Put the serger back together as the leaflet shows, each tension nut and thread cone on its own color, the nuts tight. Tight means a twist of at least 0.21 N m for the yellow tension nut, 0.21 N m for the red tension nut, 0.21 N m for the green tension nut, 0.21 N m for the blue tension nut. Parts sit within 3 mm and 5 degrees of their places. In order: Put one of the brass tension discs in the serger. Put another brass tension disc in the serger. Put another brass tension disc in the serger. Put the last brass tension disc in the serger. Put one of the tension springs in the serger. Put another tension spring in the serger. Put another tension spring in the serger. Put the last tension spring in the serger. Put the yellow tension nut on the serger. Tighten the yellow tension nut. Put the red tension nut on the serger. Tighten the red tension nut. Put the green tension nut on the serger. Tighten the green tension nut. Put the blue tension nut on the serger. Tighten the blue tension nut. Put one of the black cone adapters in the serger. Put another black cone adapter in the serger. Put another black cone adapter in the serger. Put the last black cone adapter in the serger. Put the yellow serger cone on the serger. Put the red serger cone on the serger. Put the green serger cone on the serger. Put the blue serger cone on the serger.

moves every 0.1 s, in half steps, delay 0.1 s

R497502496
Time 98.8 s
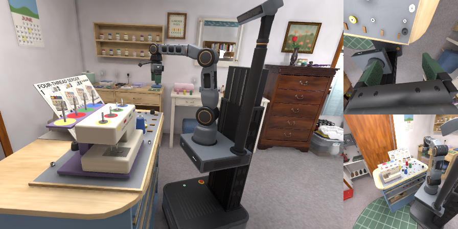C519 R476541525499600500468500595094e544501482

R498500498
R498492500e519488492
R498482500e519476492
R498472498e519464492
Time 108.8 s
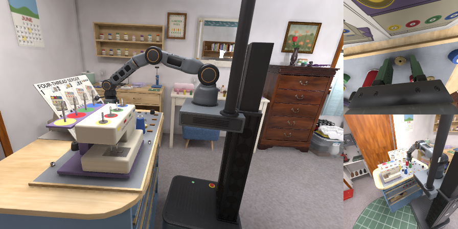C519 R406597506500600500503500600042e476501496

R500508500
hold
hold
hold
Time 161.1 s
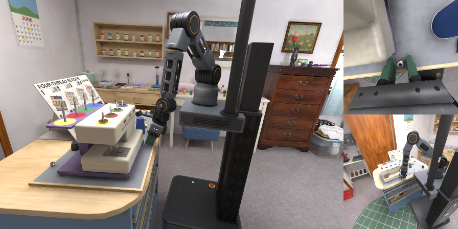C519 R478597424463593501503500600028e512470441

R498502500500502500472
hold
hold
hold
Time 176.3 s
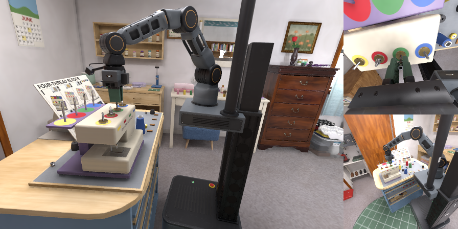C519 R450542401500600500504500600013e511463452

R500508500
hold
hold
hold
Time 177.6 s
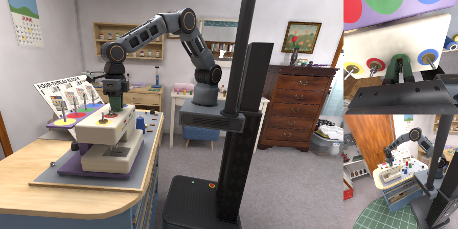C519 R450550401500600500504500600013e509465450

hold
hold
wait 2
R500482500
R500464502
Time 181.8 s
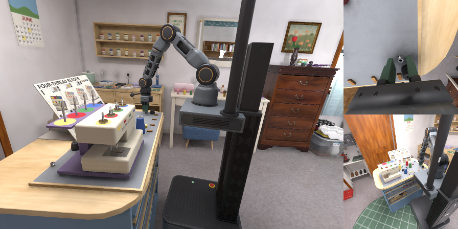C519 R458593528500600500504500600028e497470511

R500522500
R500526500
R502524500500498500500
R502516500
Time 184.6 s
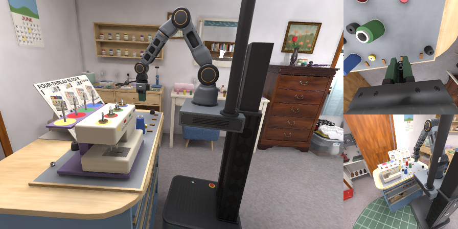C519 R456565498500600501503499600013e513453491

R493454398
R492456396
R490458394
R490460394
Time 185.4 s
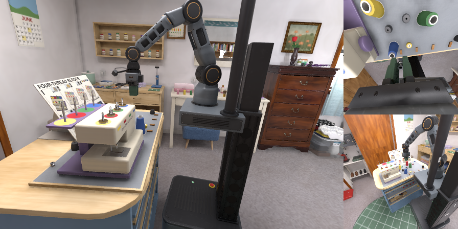C519 R453549457500600501503499600013e519450477

R492466392498502500500
R491468390
R490468392
R491474400
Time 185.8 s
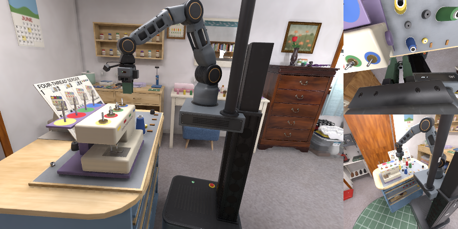C519 R452540431500600500504500600013e518453467

R493482412
R496498434
R496510458500500500500
R499516482
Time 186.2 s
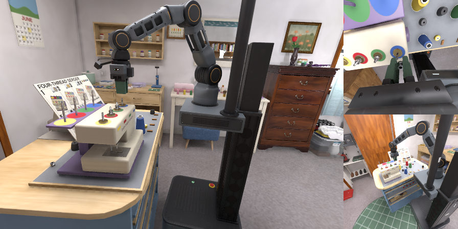C519 R451539417500600500504500600013e515457461

R499514496
R500510500
hold
R500500500
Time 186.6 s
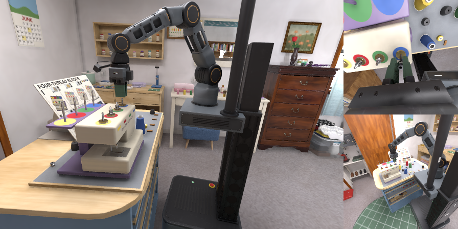C519 R450541416500600500504500600013e514457460

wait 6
R500502500
R502506502
R502508502
R502508500
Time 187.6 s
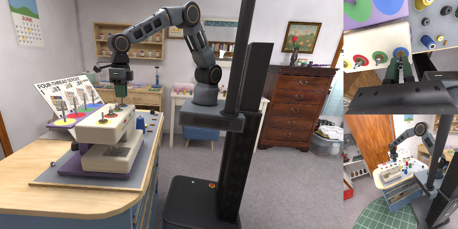C519 R451542416500600500504500600013e514457460

R500510500
R500508500
R500504500
R500502500
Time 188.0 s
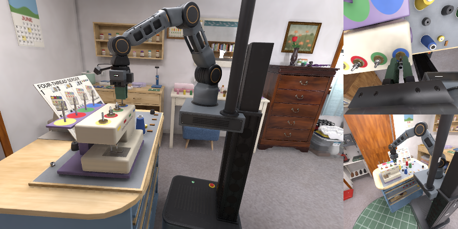C519 R451543416500600500504500600013e513458460

hold
hold
R500510500
R502520500
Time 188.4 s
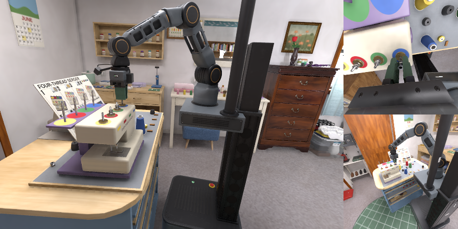C519 R451544416500600500504500600013e513458459

R500524500
R500520500
R500516500
R500510500500500500510
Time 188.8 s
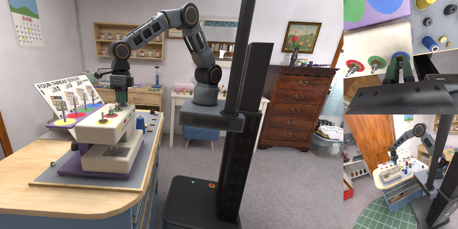C519 R451548416500600500504500600013e512459458

R500506500500500500509
hold
hold
hold
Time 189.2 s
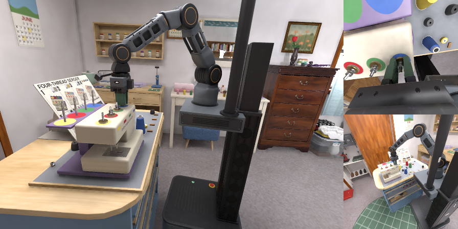C519 R451550416500600500504500600020e512459458

hold
hold
hold
R500484500
R500468502
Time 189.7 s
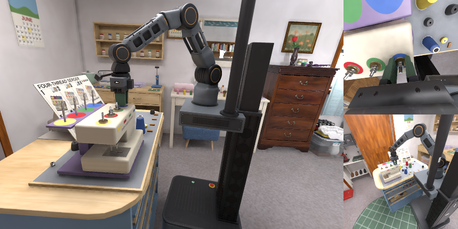C519 R451549416500600500504500600022e512459458

R500454502
R501452506500500500506
R504462522
R510474543500502500500
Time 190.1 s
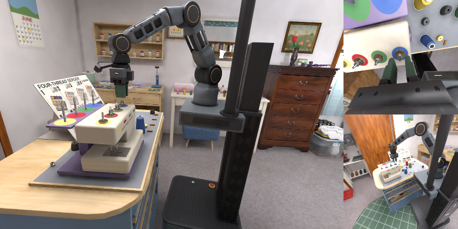C519 R451540417500600500504500600022e514457460

R517484568500504500500
R520492586500506500500
R523492598500506500500
R523488599500508500500
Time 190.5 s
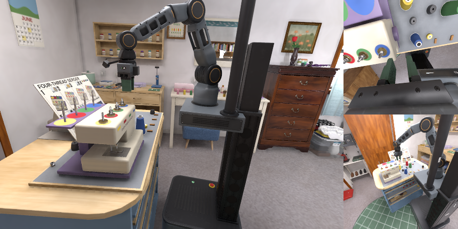C519 R455537435499600500507500600028e522450470

R526484603502508498500
R526484603502508498500
R525484601500508500500
R526482603500508500500
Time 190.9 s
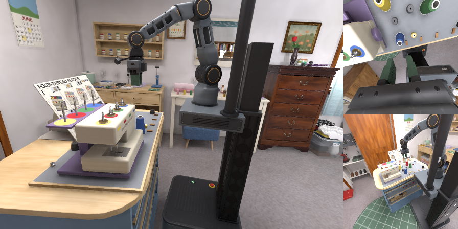C519 R460534454500600500512500599028e529446477

R525480601502508500500
R523480601502508500500
R523482598502506500500
R521482592502506500500
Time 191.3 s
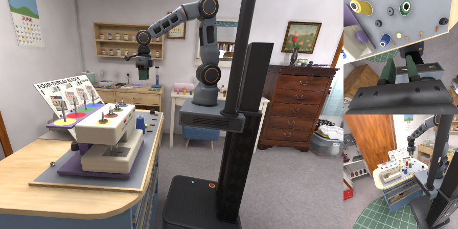C519 R466530477500600499518501598028e541443485

R518486574
R512488555
R507494535
R504496522
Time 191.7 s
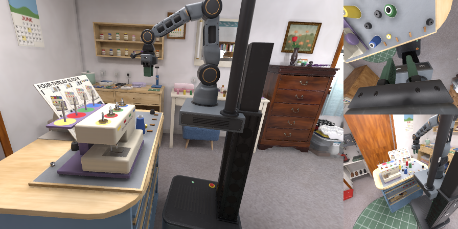C519 R469528489500600500520500598028e545443486

R502498510
hold
hold
hold
hold
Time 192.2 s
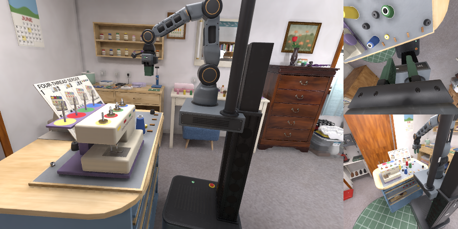C519 R469527491500600500520500598028e546443486

R500500502 B499501501
B498501508
B495501518
B492501530
R502500498 B488501541
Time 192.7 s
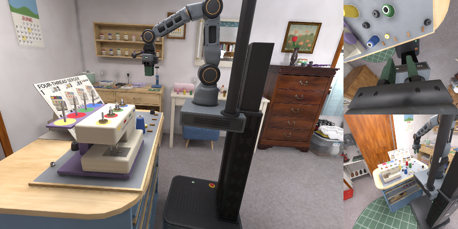C519 R470528489500600500518500598028e548443485

B486500551
R500500498 B483500561
B481500569
B479500577
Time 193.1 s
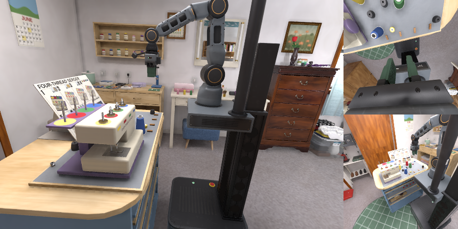C519 R475528477500600500507500600028e552443482

R502498500 B478499585
B476499594
R478514490 B475498596
B475498596
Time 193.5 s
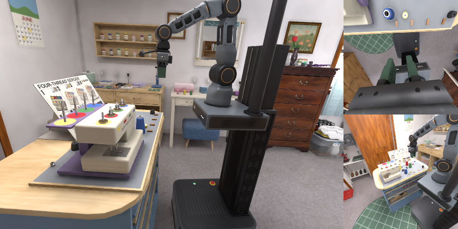C519 R491526455499600500484500599028e560443476

B474497597
B473497595
B474497593
B475497590
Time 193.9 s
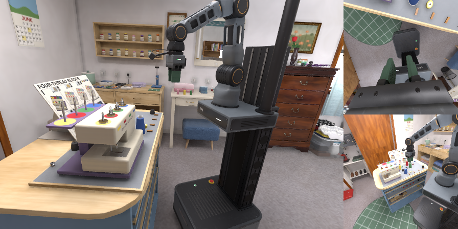C519 R507527437500600500462500593028e569444474

B477497585
B477497579
B478497572
B480498564
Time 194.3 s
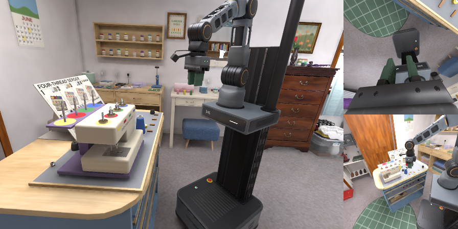C519 R529527423499600500441500581028e584443477

B483498556
B485498548
R498500500 B488498539
B491499528
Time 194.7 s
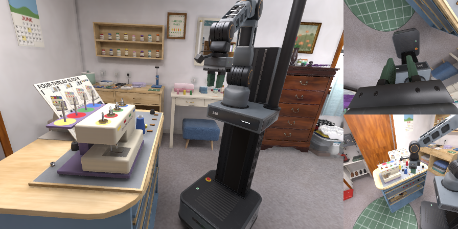C519 R547527417500600500428500570028e592443479

B494499517
R496500501 B497499508
B501499505
B505499509
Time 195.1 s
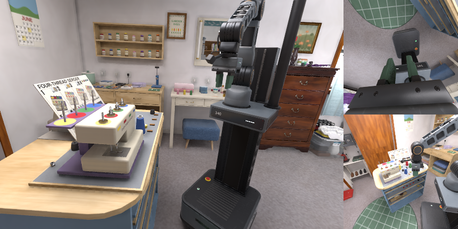C519 R553527416500600500424500565028e595443480

B511499518
B516499528
R502502498 B521500538
B526500548
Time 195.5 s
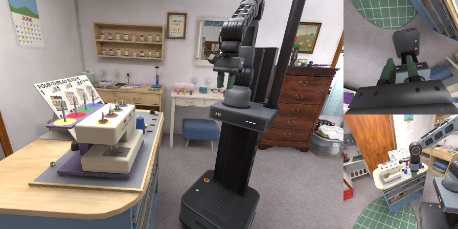C519 R554527409500600500421500561028e592443474

R502500500 B531501555
B535501562
B539502569
B542502575
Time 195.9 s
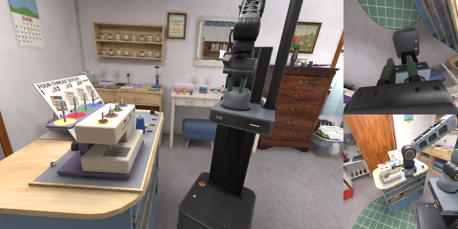C519 R560527391500600500413500548028e587443461

B545503580
B547503584
R484512489 B550504592
B550504588
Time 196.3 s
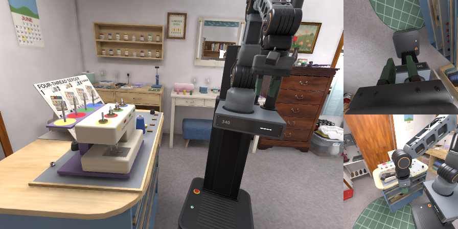C519 R576526370499600499404499528028e584443439

B552505590
B550505590
B551505589
B550505585
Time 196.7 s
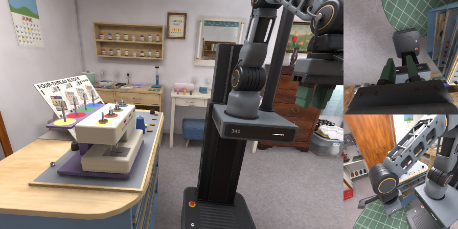C519 R595527346500600500400500503028e588444415

B549505585
B546505577
B543504571
B540504565
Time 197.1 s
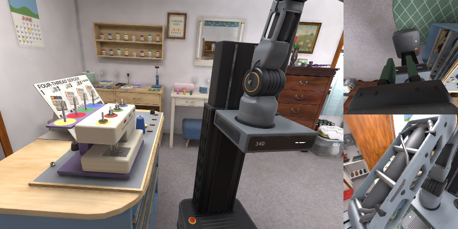C519 R618528332499600500402499482028e593443401

R478496504 B536503558
B532503552
B527502544
B523502536
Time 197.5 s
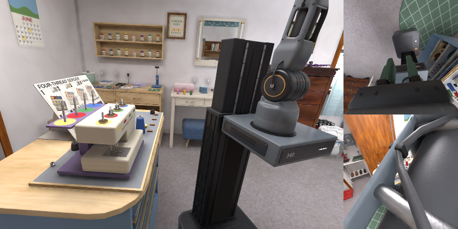C519 R639527324500600499407500462028e601443389

B519502529
B513502520
R493502497 B507501512
hold
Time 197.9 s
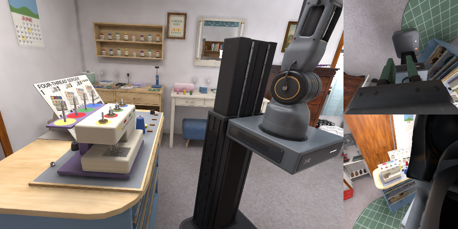C519 R649527321500600499410500455028e604443384

B501501499
R495502497 B502501494
B504501487
B505501480
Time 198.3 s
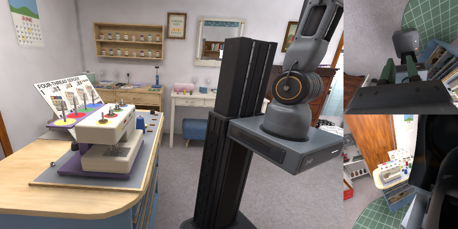C519 R648527319500600499410500456028e605443383

B507501474
B508501468
B509501462
B511501456
